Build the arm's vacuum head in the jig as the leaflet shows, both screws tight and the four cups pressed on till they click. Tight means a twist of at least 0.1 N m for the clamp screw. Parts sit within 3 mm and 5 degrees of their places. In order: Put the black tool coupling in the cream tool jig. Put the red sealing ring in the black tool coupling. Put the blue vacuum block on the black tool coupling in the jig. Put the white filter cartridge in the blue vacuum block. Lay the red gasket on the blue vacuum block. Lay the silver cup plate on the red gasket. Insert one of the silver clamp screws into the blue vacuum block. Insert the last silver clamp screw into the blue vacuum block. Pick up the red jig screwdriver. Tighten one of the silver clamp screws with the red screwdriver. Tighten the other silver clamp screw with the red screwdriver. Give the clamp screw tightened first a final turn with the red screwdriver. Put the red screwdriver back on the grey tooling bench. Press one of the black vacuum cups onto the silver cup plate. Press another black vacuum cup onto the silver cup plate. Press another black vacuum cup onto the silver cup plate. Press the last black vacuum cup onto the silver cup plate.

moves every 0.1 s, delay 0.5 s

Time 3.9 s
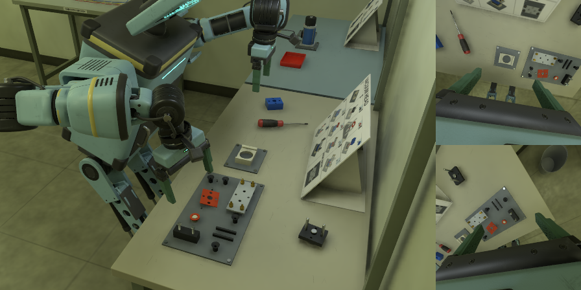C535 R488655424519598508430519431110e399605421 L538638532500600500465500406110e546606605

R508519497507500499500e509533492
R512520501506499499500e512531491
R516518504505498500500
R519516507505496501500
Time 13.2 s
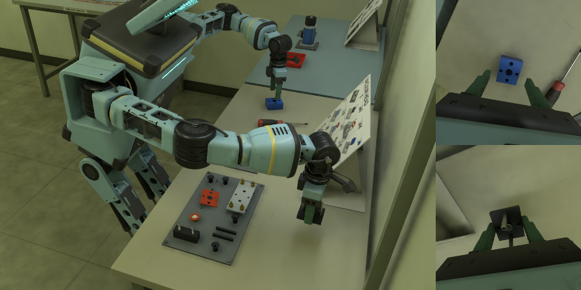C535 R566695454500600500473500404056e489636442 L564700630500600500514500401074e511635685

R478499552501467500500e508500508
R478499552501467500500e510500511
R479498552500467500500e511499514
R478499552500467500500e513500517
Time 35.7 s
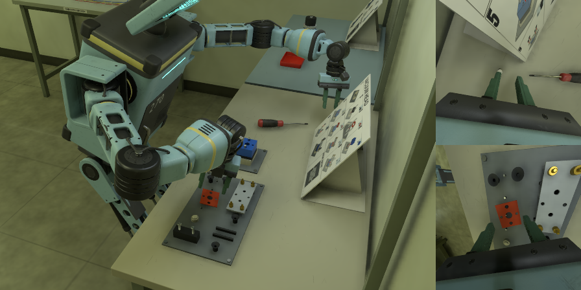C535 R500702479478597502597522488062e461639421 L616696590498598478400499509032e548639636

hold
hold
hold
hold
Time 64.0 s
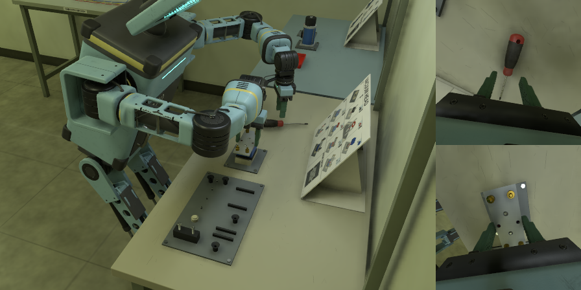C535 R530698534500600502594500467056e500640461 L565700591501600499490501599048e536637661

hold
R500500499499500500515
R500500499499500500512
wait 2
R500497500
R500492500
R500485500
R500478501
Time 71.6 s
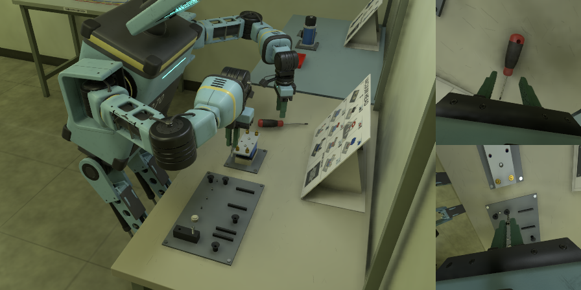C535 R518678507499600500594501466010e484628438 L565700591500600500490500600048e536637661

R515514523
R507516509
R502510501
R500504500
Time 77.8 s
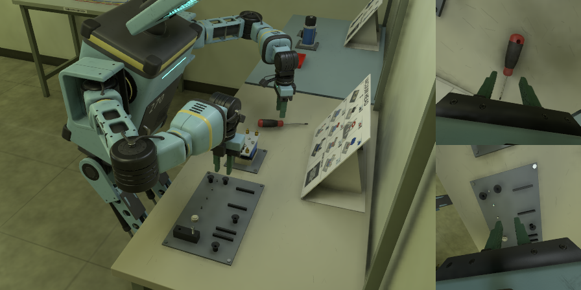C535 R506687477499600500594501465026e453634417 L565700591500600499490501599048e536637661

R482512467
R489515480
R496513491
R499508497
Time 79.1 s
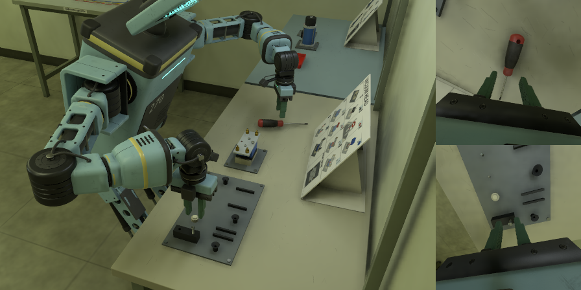C535 R490694444499600500594500466026e420636412 L565700591501600499490501599048e536637661

R497519492
R499517496
R500512499
R500506500500500499500
hold
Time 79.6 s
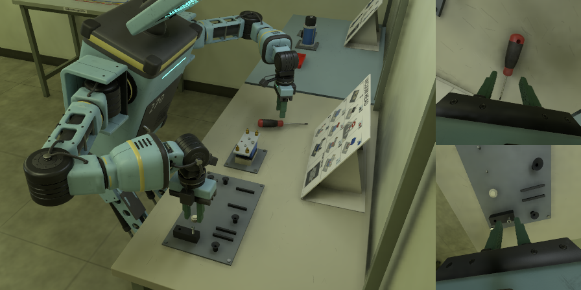C535 R489697441499600500594500466026e417636412 L565700591501600499490501600048e536636661

hold
R500500500500500500474
hold
hold
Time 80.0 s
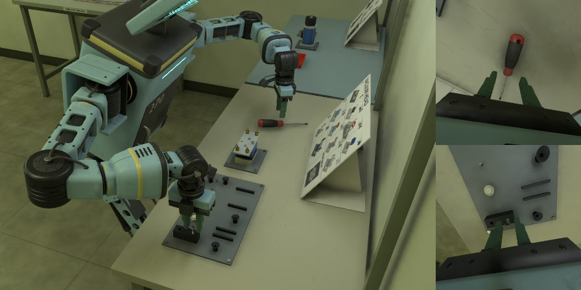C535 R489703440500600500594500466026e417637412 L565700591501600499490501600048e536637661

hold
hold
hold
hold
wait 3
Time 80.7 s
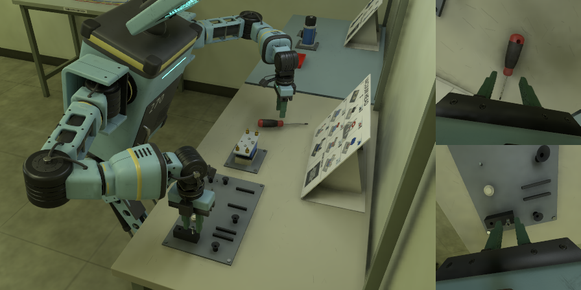C535 R488703440500600500594500466013e416637412 L565700591501600499490501599048e536637661

R500493500
R500485500
R500477500
R501470501
R503462507e506490499
R506458515e515488499
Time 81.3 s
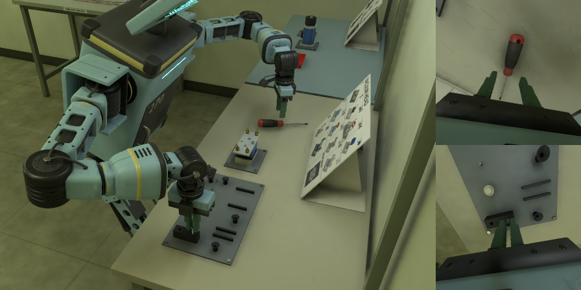C535 R488702440500600500594500465010e416637412 L565700591501600499490501599048e536637661

R511465527
R516477538501500501500
R519489544
R520495547
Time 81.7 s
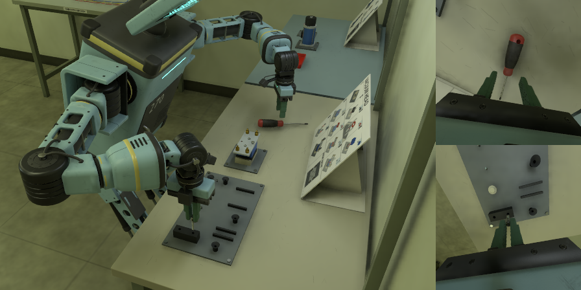C535 R489689441500600500594500465010e416634412 L565700591501600500490501600048e536637661

R519499548e548494506
R519500548e549493510
R519500548501500500500e551495515
R520500548e551496519
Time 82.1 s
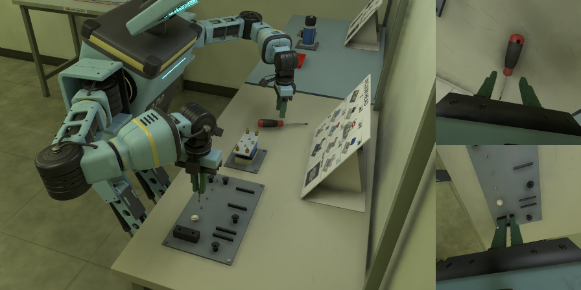C535 R495678456500600500594500465010e431631412 L565700591501600500490501599048e536637661

R519501547
R519501548
R519500547
R520499547501500500500
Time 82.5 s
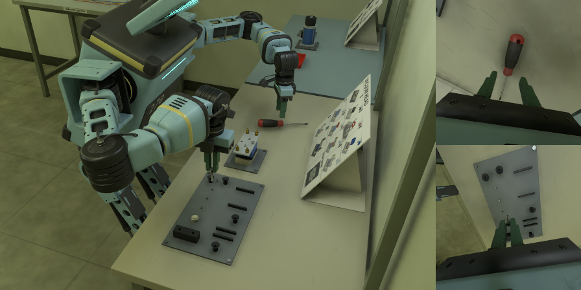C535 R503677477500600499594500465010e454629417 L565700591501600499490501599048e536636661

R520500547e541496536
R519500548e538495538
R519500548e535496541
R519501546e530498540
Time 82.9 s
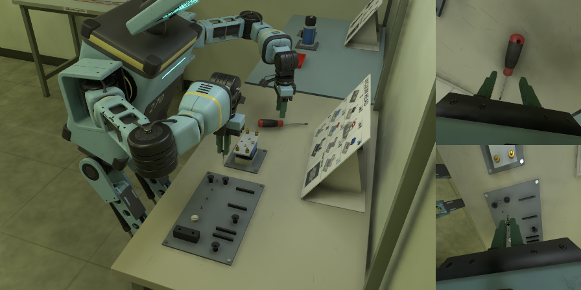C535 R511678498500600499594500465010e475628429 L565700591500600500490500599048e536636661

R518505543
R516510539
R511514525
R504516511
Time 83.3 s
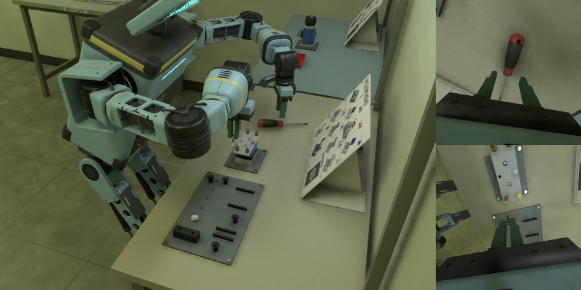C535 R519678519500600500594500465010e492626446 L565700591501600500490500600048e536637661

R501511502
hold
hold
hold
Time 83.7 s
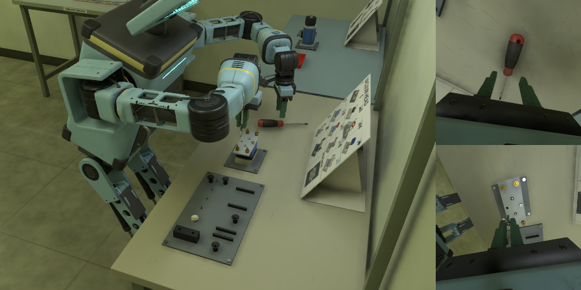C535 R525681535500600500594500465010e500628461 L565700591500600499490501599048e536637661

hold
hold
hold
R499501500
R499504500
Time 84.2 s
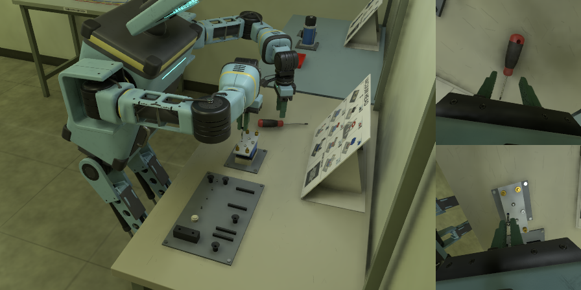C535 R525684536500600500594500465010e501630462 L565700591501600499490501600048e536637661

R499506501
R500506501
R500505500
R500505500
R500506500
R500506500
R500506500
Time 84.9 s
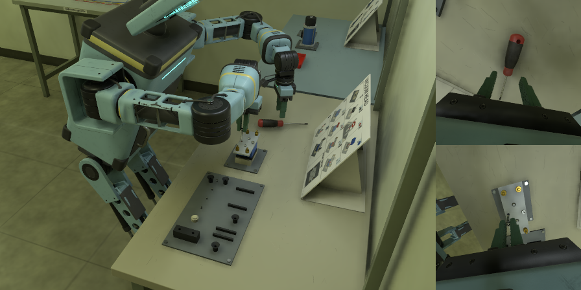C535 R525686536500600500594500465010e501631462 L565700591501600499490501599048e536637661

R499506500499500501500
R500505500
R500505500
R500506500
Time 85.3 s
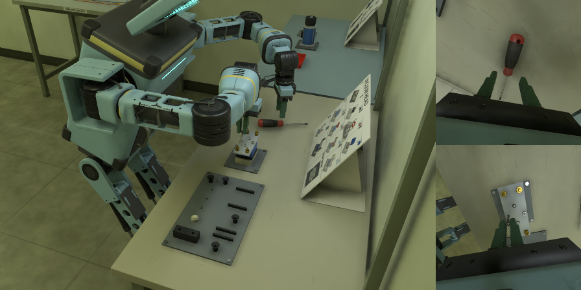C535 R525688536500600500594500465010e501632462 L565700591501600499490501599048e536637661

R500506499
R500506500
R499506500
R499506500
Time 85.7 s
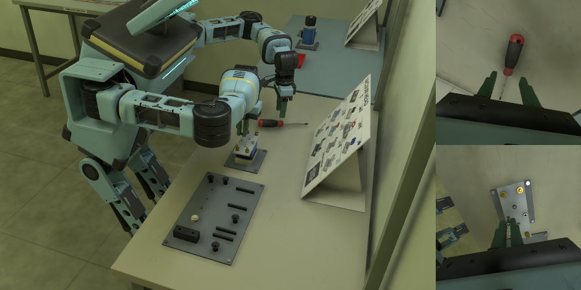C535 R525691536500600499594500465010e501634463 L565700591501600499490501599048e536637661

R500505500e500499499
R500506500
R500505500
R500504500
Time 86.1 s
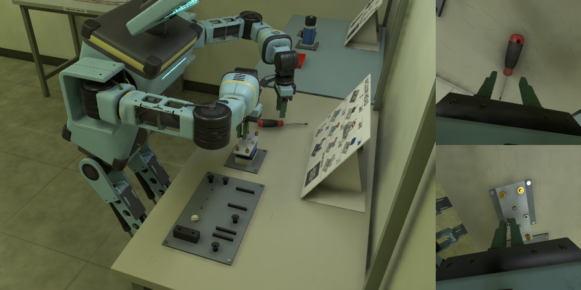C535 R525693536500600499594500465010e501635462 L565700591501600499490501600048e536637661

hold
hold
R500501499500500500515 L500509500500501500500
R500501499500500500509 L499518500
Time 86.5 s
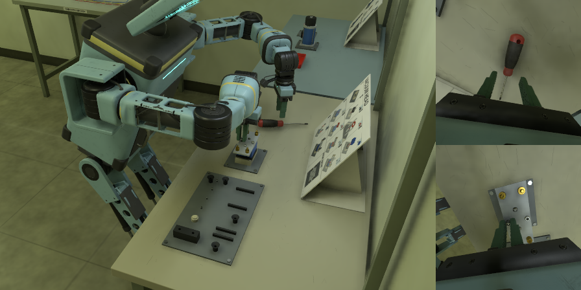C535 R525696536500600499594500465010e501636462 L565700591501600499490501600048e536637661

R500496500 L499525500500501500500
R500490500 L500527500500501500500
R500483500 L500522500
R500478499500502500500 L499514500500501500460
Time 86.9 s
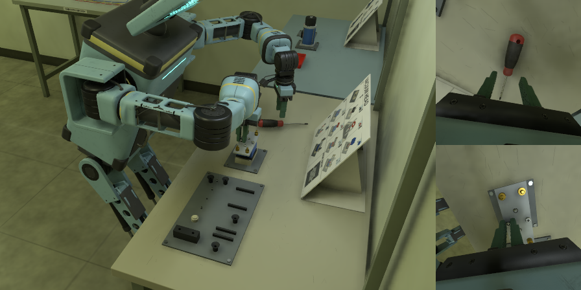C535 R525696536500600499594500465010e501636462 L565700591501600499490501600048e536637661

R499475496503513499500 L500506500500500500460
R498475493506524499531 L500502500500500500460
R498479492508530499500
R498484494509532500500e488494480
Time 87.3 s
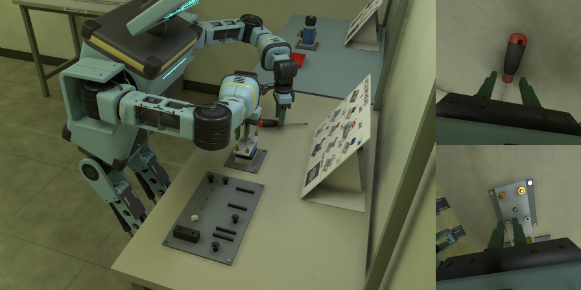C535 R525694536500600499594500465019e501634462 L565711591500600500492500600048e536642660

R499487495509533501500
R499487495509532502500
R498488495510532503500
R499487494510532504500
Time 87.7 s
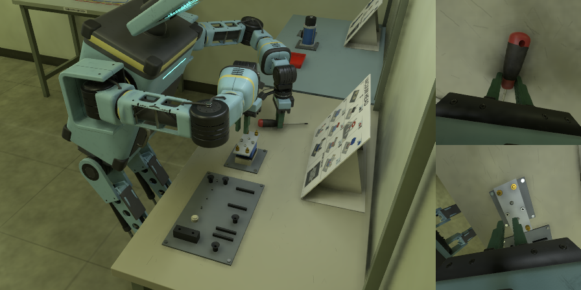C535 R524683534502600505583501444030e498630456 L565713591500600500492500600027e536642660

R499487494510532505500
R499487494511531506500e487498484
R498487494511531507500
R498486494512531507500
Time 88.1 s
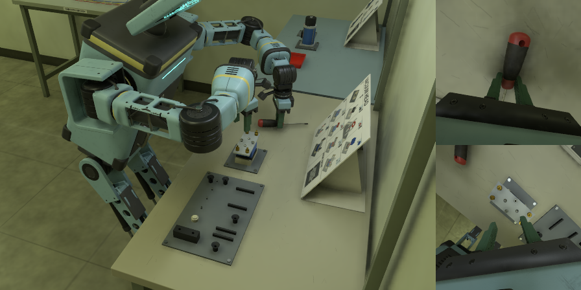C535 R524677531507598517546512412050e493629448 L565713591500600500492500600026e536642660

R498486494512530508500
R499488493512530509500
R499487494513529510500
R498487494513529511500
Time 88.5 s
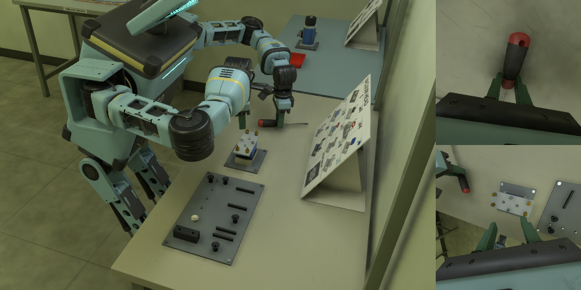C535 R523672529510595528498529404050e488629441 L565713591500600500492500600026e536642660

R498487494513529512500e484498487
R499487494514528513500
R499486493515528513500
R498487493514527514500
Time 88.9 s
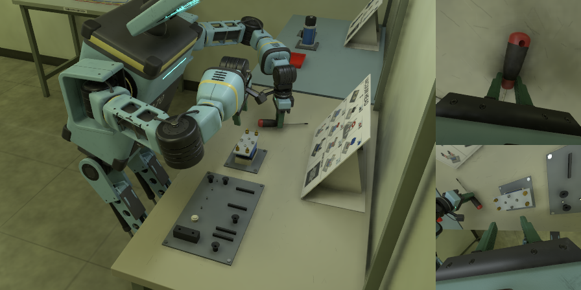C535 R523666526515591539453541422050e481630434 L565713591500600500492500600026e536642660

R498486494515526515500
R499486494515526515500
R498486493515525517500
R497485492515524517500e483498490
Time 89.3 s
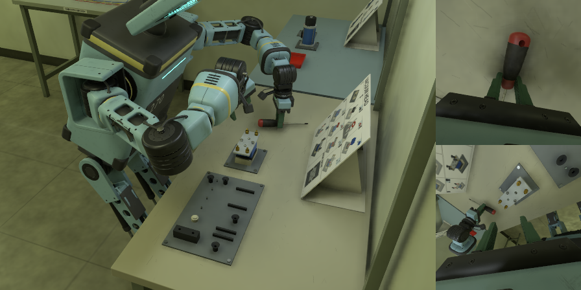C535 R522660524518585550418541460050e474630429 L565713591500600500492500600026e536642660

R497479488514521515500e481495490
R496472484511516512500e480492490
R496473485506508506500
R496480488502502502500
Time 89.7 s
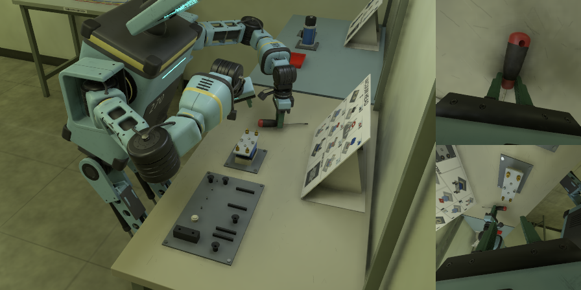C535 R521654521522577559403525504050e468631424 L565713591500600500492500600026e536642660

R498489493
hold
hold
L500493500
